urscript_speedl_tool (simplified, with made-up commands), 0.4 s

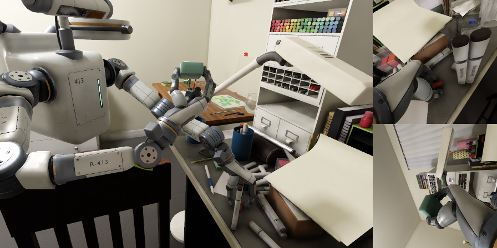R 14 90 525, -6 -76 64, 99 0 10, 46, tips 15 15 124, 24 76 125, 6 77 126, -10 42 56, -22 42 51. L 182 483 514, -4 97 -25, -100 -2 9, 17, tips 15 -24 125, 15 -69 125, 6 -44 74, -10 -40 66, -22 -39 60. Camera 1247, 1 39 92, 100 -3 0

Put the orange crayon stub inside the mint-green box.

right: speedl(in_tool([0.000, 0.000, 0.000, 0.00, 0.00, 0.00]), a=5)
right: rq_move(172)
right: set_thumb([0.000, 0.000, 0.000])
right: set_index([0.000, 0.000, 0.000])
right: set_middle([0.000, 0.000, 0.000])
right: set_ring([0.000, 0.000, 0.000])
right: set_little([0.000, 0.000, 0.000])
left: speedl(in_tool([0.003, 0.000, -0.007, 0.00, 0.00, 0.00]), a=5)
left: rq_move(219)
left: set_thumb([0.001, -0.012, 0.001])
left: set_index([0.000, 0.008, 0.001])
left: set_middle([0.000, 0.000, 0.000])
left: set_ring([0.000, 0.000, 0.000])
left: set_little([0.000, 0.000, 0.000])
